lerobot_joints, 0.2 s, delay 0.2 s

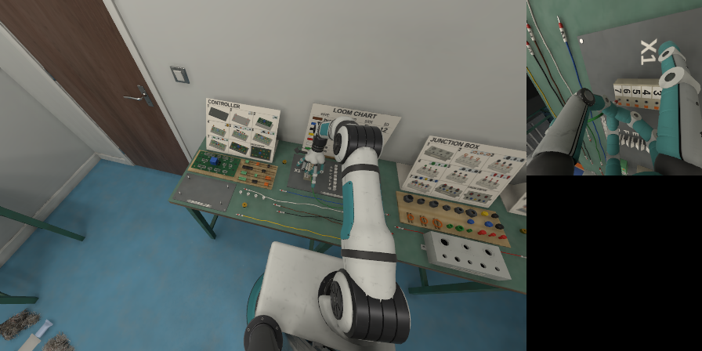R joints -9 68 65 3 68 69, 628 104 907, -36 -1 -93, 44 -88 -16, 0, tips 0 -5 131, 95 -31 143, 5 4 131, -6 5 131, -94 -31 143. Torso joints 827. Base. Camera 12 205 1760, 53 14 -83, 25 -97 0
{"j1.pos": -9.1, "j2.pos": 67.8, "j3.pos": 65.2, "j4.pos": 3.0, "j5.pos": 67.7, "j6.pos": 69.3, "grip.pos": 0, "thumb_x.pos": 0.0, "thumb_y.pos": -4.9, "thumb_z.pos": 130.6, "index_x.pos": 95.1, "index_y.pos": -30.7, "index_z.pos": 142.5, "middle_x.pos": 5.1, "middle_y.pos": 4.4, "middle_z.pos": 131.2, "ring_x.pos": -6.1, "ring_y.pos": 4.8, "ring_z.pos": 131.5, "little_x.pos": -94.0, "little_y.pos": -30.6, "little_z.pos": 142.9, "t1.pos": 826.8, "forward.pos": 0.0, "left.pos": 0.0, "turn_left.pos": 0.0}

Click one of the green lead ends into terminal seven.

{"j1.pos": -9.1, "j2.pos": 68.8, "j3.pos": 64.6, "j4.pos": 3.0, "j5.pos": 67.2, "j6.pos": 69.3, "grip.pos": 0, "thumb_x.pos": 0.0, "thumb_y.pos": -0.9, "thumb_z.pos": 127.6, "index_x.pos": 89.1, "index_y.pos": -28.5, "index_z.pos": 145.0, "middle_x.pos": 1.1, "middle_y.pos": 1.4, "middle_z.pos": 128.2, "ring_x.pos": -1.1, "ring_y.pos": 1.9, "ring_z.pos": 128.5, "little_x.pos": -89.4, "little_y.pos": -29.6, "little_z.pos": 145.5, "t1.pos": 826.7, "forward.pos": 0.0, "left.pos": -0.2, "turn_left.pos": 0.0}
